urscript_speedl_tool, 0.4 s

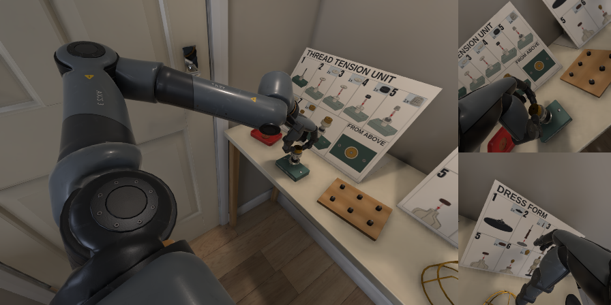R 513 245 155, 0 100 0, 98 0 22, 96, tips 17 -13 122, 29 106 123, 6 107 125, -18 107 121. L 200 391 442, 0 100 -1, -89 -1 -45, 10, tips 17 -28 107, 25 -64 109, 6 -45 63, -14 -42 57. Camera 473, 0 67 74, 100 0 0

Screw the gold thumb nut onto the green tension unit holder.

speedl(in_tool([0.000, 0.000, 0.000, 0.00, 0.00, 0.00]), a=5) # right
rq_move(0) # right
set_thumb([0.000, 0.000, 0.000]) # right
set_index([0.000, 0.000, 0.000]) # right
set_middle([0.000, 0.000, 0.000]) # right
set_ring([0.000, 0.000, 0.000]) # right
speedl(in_tool([0.001, -0.003, 0.002, -0.02, 0.00, 1.44]), a=5) # left
rq_move(255) # left
set_thumb([0.000, 0.000, 0.000]) # left
set_index([0.000, 0.000, 0.000]) # left
set_middle([0.000, 0.000, 0.000]) # left
set_ring([0.000, 0.000, 0.000]) # left
